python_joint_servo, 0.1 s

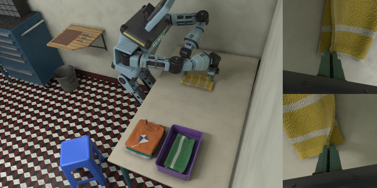R joints 105 -13 -96 42 -94 80 54, 569 83 823, 0 0 -100, -2 100 0, 3. L joints 123 21 -120 123 -99 63 104, 350 78 824, 0 0 -100, 3 -100 0, 3. Torso joints 416. Base. Camera 926 -1304 2118, -43 56 -70, 86 50 -13
right.servo_j([1.834, -0.224, -1.674, 0.726, -1.643, 1.394, 0.943])
right.gripper.move(0.003)
left.servo_j([2.153, 0.370, -2.103, 2.150, -1.734, 1.102, 1.813])
left.gripper.move(0.003)
torso.move(0.416)
base.move(0.000, 0.000, 0.000)

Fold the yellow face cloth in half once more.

right.servo_j([1.818, -0.242, -1.680, 0.691, -1.649, 1.380, 0.928])
right.gripper.move(0.000)
left.servo_j([2.135, 0.378, -2.119, 2.144, -1.761, 1.093, 1.811])
left.gripper.move(0.004)
